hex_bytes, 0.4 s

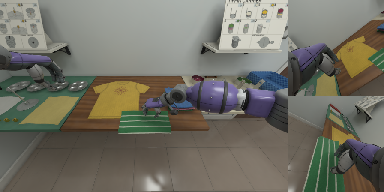R 39 453 341, -5 100 4, -93 -6 35, 44, tips 15 17 124, 21 76 126, 4 76 125, -13 77 122. L -329 208 302, 1 99 14, -8 14 -99, 24, tips 15 -27 124, 21 -66 125, 4 -66 125, -13 -67 122. Base. Head 0 42. Camera 1331, 0 67 74, 100 0 0

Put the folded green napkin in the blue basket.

8639168AE87883B4A78C78008008008008008008008008008008008008018007FC800800800C10800800800800800800800800800800800800800800800800800
